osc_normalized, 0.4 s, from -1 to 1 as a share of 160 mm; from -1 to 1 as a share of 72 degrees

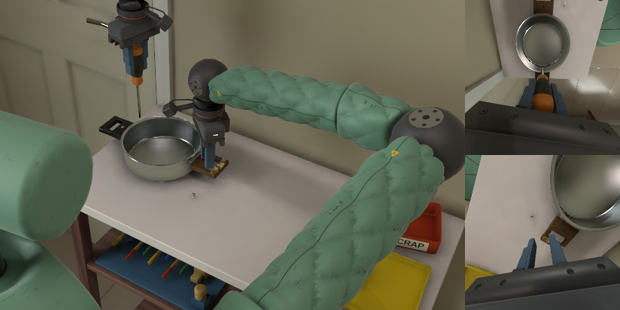R 717 117 97, 0 0 -100, 69 72 0, 26. L 750 335 249, 0 1 -100, -98 19 0, 28. Base. Camera -202 -455 972, 68 38 -62, 51 -86 4

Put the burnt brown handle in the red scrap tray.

[0.157, -0.045, 0.002, 0.001, -0.002, 0.396, 0.52, -0.002, 0.001, 0.001, 0.000, 0.000, 0.000, 1.00, 0.000, 0.000, 0.000]
